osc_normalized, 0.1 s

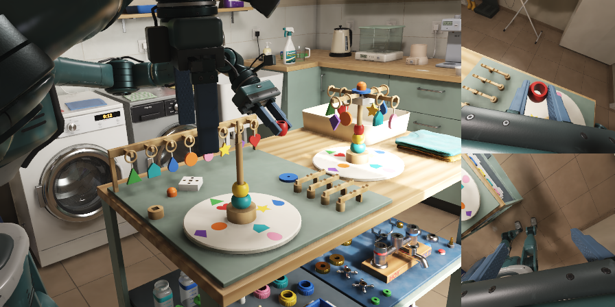R 339 -271 1237, 0 0 -100, 0 -100 0, 110. L 615 141 1091, 39 -63 -67, -85 -52 -1, 30. Base. Camera 252 -735 1372, 25 91 -34, 96 -28 -5

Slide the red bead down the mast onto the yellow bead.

[0.000, 0.000, 0.000, 0.000, 0.000, 0.000, -1.00, -0.127, -0.022, 0.108, -0.029, -0.010, -0.153, 1.00, 0.000, 0.000, 0.000]
